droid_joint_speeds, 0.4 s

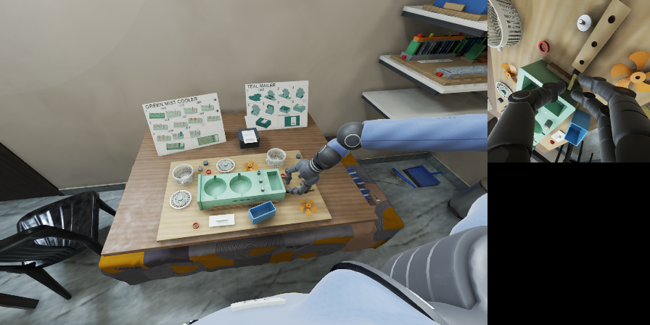R joints 95 80 -121 129 -45 -16 -69, 561 -395 890, 29 26 -92, -90 -26 -35, 16, tips 0 -17 176, 15 27 178, -15 15 178. Torso joints 782. Base. Head -18 47. Camera 130 -33 1598, 65 -20 -73, -30 -95 0

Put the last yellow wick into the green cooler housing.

[-0.01, -0.11, 0.01, -0.14, -0.08, 0.24, 0.08, 0.90, 0.000, 0.000, 0.000, 0.000, 0.000, 0.000, 0.000, 0.000, 0.000, 0.000, 0.000, 0.000, 0.000, 0.00, 0.00]
